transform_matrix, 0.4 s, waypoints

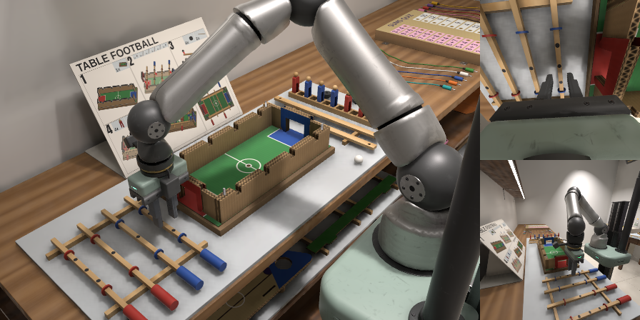R 458 269 58, 0 0 -100, -2 -100 0, 28. Base. Camera -188 711 715, 57 -59 -57, -74 -67 -4
matrix: 1.000 -0.023 0.002 0.458 -0.023 -1.000 -0.003 0.269 0.002 0.003 -1.000 0.058; gripper: 0.028
base: 0.000 0.000 0.000

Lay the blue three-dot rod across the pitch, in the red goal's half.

matrix: 1.000 -0.021 0.002 0.457 -0.021 -1.000 -0.003 0.268 0.002 0.003 -1.000 0.031
